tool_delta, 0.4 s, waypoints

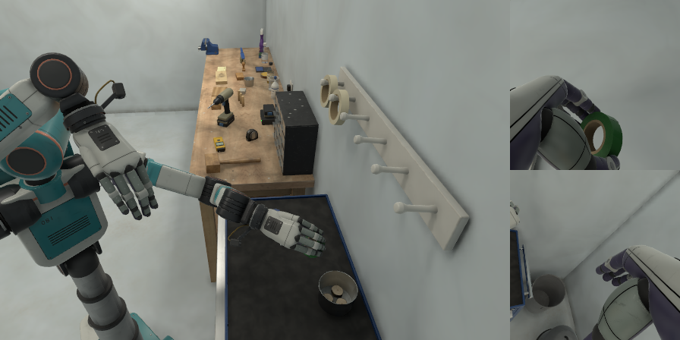R -227 394 457, 0 100 0, 75 0 -66, 93, tips 15 -10 122, 21 103 119, 4 105 123, -13 105 119, -28 101 98. L 135 650 544, 80 59 14, -45 42 79, 54, tips 16 -12 123, 21 -80 123, 4 -82 123, -13 -75 119, -27 -77 107. Camera 988, 0 60 80, 100 1 0

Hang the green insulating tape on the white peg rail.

R500500500 L386446445529459496485t498485497i500509500m500507499r500503499l500499500
